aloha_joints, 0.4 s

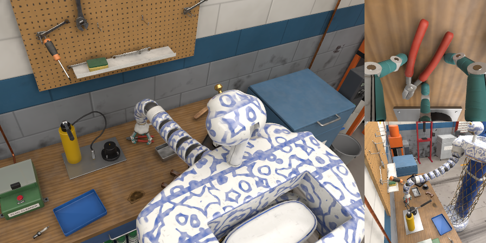R joints -20 22 8 7 6 -31 -142, 899 -80 15, 0 0 -100, -84 54 0, 76, tips 0 -45 147, 40 23 147, -40 23 147. Torso joints 704. Camera -286 442 1487, 58 -40 -71, -50 -86 8
[-0.351, 0.387, 0.143, 0.114, 0.110, -0.542, -2.473, 0.53, 0.000, -0.045, 0.147, 0.040, 0.023, 0.147, -0.040, 0.023, 0.147, 0.704]

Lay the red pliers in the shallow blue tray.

[-0.352, 0.387, 0.143, 0.114, 0.110, -0.542, -2.473, 0.46, 0.000, -0.044, 0.147, 0.033, 0.020, 0.147, -0.033, 0.019, 0.147, 0.704]
